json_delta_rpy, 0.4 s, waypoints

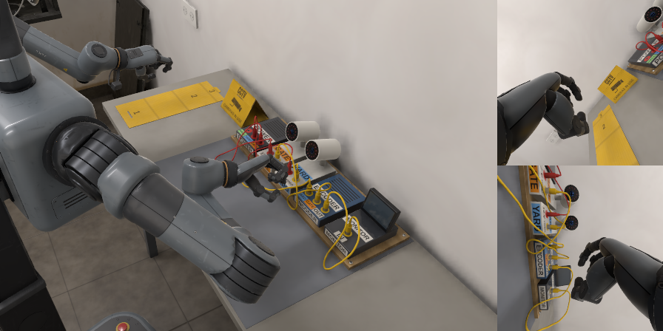R 478 -294 140, 38 -77 -51, 92 24 32, 12, tips 18 27 108, 26 66 109, 6 44 75, -13 41 67. L 544 282 195, 56 14 -82, -80 34 -49, 12, tips 18 -26 107, 26 -66 109, 6 -44 75, -13 -41 66. Base. Camera -178 -808 927, 54 53 -65, 70 -71 1

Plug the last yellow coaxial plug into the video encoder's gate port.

{"right": {"position": {"x": -47.3, "y": -16.9, "z": 28.3}, "rotation": {"roll": -0.6, "pitch": -0.4, "yaw": -0.3}, "grip": 0.13, "thumb": {"thumb_x": 0.0, "thumb_y": -0.1, "thumb_z": 0.0}, "index": {"index_x": 0.2, "index_y": -0.2, "index_z": -0.1}, "middle": {"middle_x": 0.0, "middle_y": 0.3, "middle_z": -0.5}, "ring": {"ring_x": -0.2, "ring_y": 0.4, "ring_z": -0.4}}, "left": {"position": {"x": 0.1, "y": 0.1, "z": 0.3}, "rotation": {"roll": 0.2, "pitch": -0.1, "yaw": -0.1}, "grip": 0.14, "thumb": {"thumb_x": 0.0, "thumb_y": 0.1, "thumb_z": 0.0}, "index": {"index_x": 0.1, "index_y": -1.2, "index_z": 0.1}, "middle": {"middle_x": 0.0, "middle_y": 0.2, "middle_z": 0.5}, "ring": {"ring_x": -0.3, "ring_y": 0.2, "ring_z": -0.2}}}
